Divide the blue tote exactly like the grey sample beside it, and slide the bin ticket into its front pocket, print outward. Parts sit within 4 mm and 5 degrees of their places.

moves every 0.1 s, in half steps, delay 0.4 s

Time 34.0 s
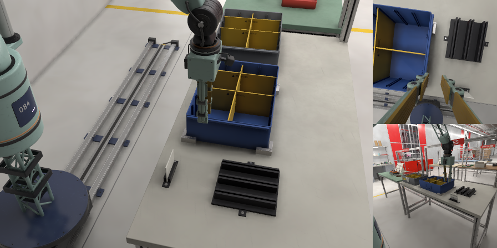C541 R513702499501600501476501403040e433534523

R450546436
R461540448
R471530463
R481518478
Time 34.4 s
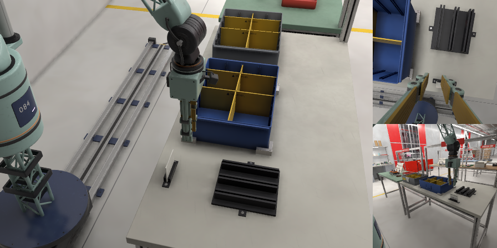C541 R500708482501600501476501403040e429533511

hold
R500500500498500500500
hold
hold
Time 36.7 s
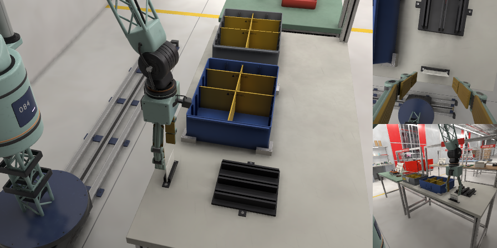C541 R482721474501600500476500403110e427535501

hold
hold
hold
R500500500500500500475
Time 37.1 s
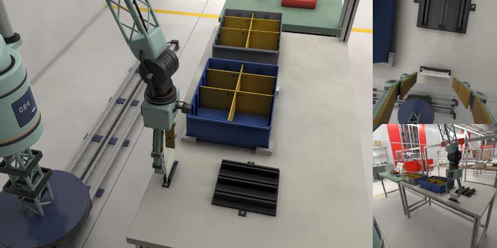C541 R482726474500600500476500403110e429539500

hold
hold
hold
hold
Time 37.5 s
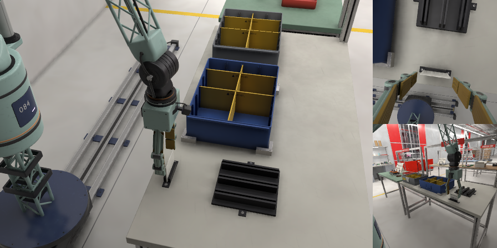C541 R482727474500600500476500403110e430539499

hold
R500496500
R500474500
R500446502
R501416510
R505402522
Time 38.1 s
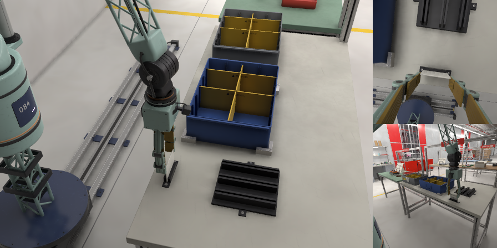C541 R482727474500600500476500403089e430539499

R510410547
R517428574500500500500
R524458596
R525478608
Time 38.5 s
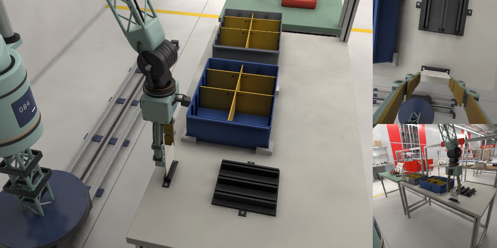C541 R482714475501600499476500403089e422529505

R526496610502500500500
R526500612504500498500
R526500612
R526502612
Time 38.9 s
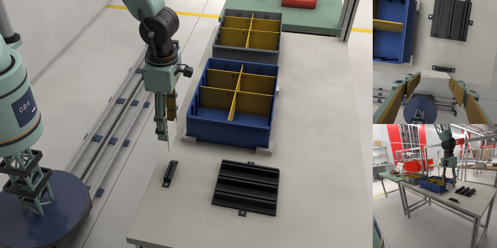C541 R485701489502600498475499403089e418522515

R524502612504498498500
R524500612
R524500610
R526502610504500498500
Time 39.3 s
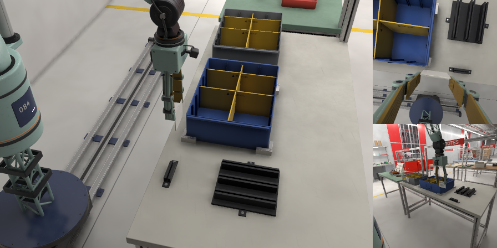C541 R490701512503600498475498403089e421520530

R526502612
R526502612502500498500
R529504603502500498500
R529508589
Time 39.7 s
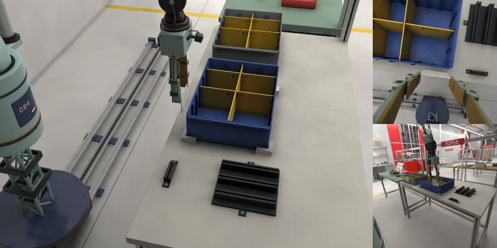C541 R495701535504600498476499403089e423520544

R529512559
R528518529
R519514508
hold
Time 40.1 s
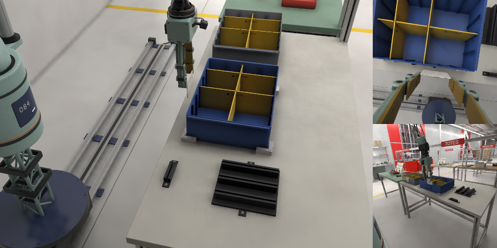C541 R500701558505600497475498403089e426522558

hold
R500500498
hold
hold
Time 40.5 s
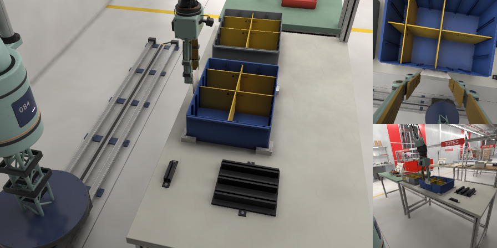C541 R505704566504600498476499403089e429526562

R504510501
R506520501
R506526501500500498500
R502526500
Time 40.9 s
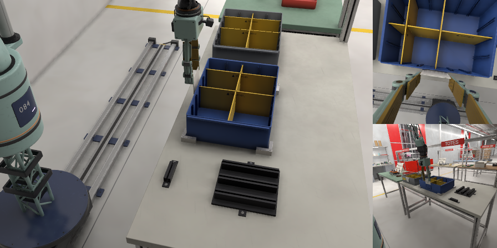C541 R505704566505600499476500403089e429526562

R500526500
R502528498
R502528498
R502530500500500502500
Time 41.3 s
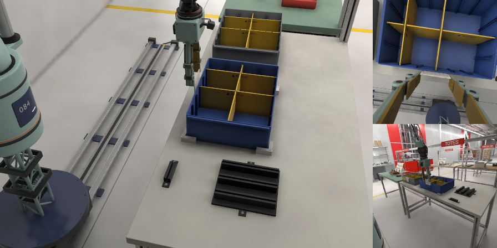C541 R506707566505600499476500403089e432528562

R502532500500500504500
R502530500502500504500
R502518500502500502500
hold
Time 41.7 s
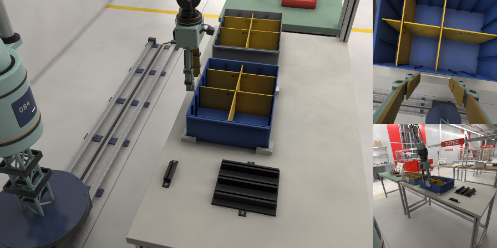C541 R506713566506600499476500403089e435531562

hold
R500504500500500502521
hold
hold
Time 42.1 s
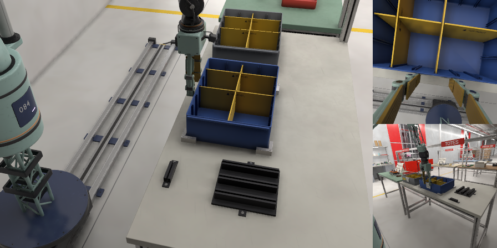C541 R507718566503600499476500403089e439535562

hold
hold
hold
R498496500
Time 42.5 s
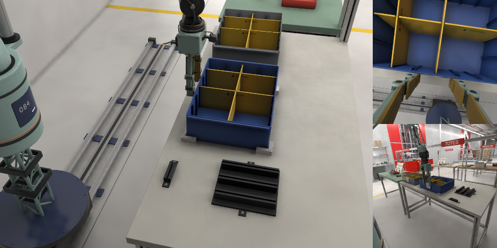C541 R507719566502600499475500403096e439536562

R486484504
R473466507
R455446512
R445436515
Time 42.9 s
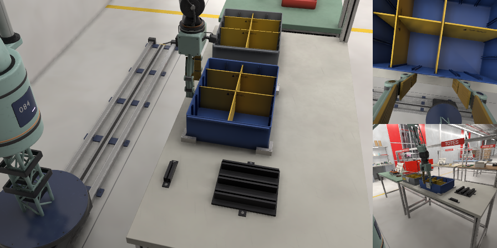C541 R507719566502600499475500403110e439536562

R445436515
R451444512
R463458511
R475470507
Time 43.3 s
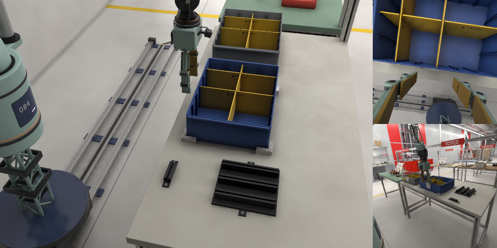C541 R500711567503600499476500403110e430526563

R488486503
hold
hold
hold
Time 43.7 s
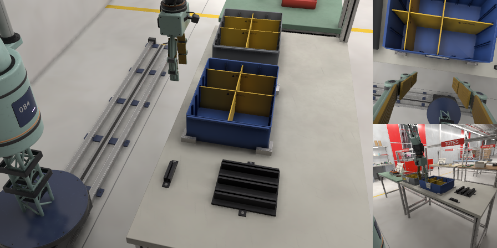C541 R491700569504600499476500403110e421519564

hold
hold
hold
hold
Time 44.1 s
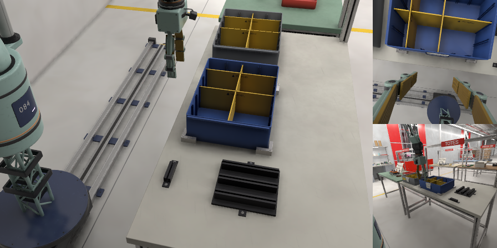C541 R490699570503600499476500403110e420517564

hold
hold
hold
hold
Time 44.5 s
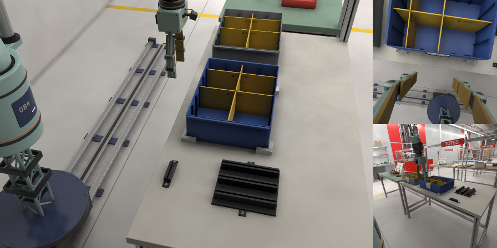C541 R490699570502600499476500403110e420518564

hold
hold
hold
hold
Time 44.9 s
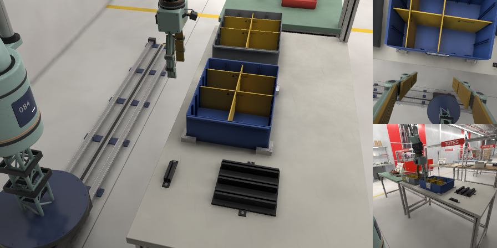C541 R490699570502600499476500403110e420518564

done
